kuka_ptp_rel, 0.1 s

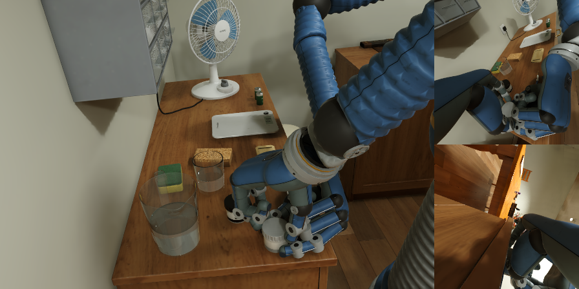R joints 81 10 52 95 131 -38 57, 664 218 16, 88 38 -27, -40 92 0, 24, tips 27 41 197, 28 109 199, 11 72 101, -19 69 90. L joints 123 30 21 104 -1 -2 -65, 675 224 62, 0 0 -100, -69 73 0, 49, tips 26 -36 199, 42 -112 201, 12 -111 200, -18 -64 107. Torso joints 329. Camera 759 775 578, 2 -87 -50, -99 3 -10

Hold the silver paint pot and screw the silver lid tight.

R: GRIP(8.2)
L: PTP_REL {A1 -0.61, A2 0.70, A3 0.84, A4 -1.00, A5 -1.27, A6 -2.18, A7 -1.36}
L: GRIP(34.4)
L: SET_thumb({thumb_x 0.4, thumb_y -0.6, thumb_z -1.0})
L: SET_index({index_x -0.2, index_y -1.9, index_z -0.3})
L: SET_middle({middle_x -0.4, middle_y -2.2, middle_z -0.5})
L: SET_ring({ring_x 0.0, ring_y -0.5, ring_z -1.4})
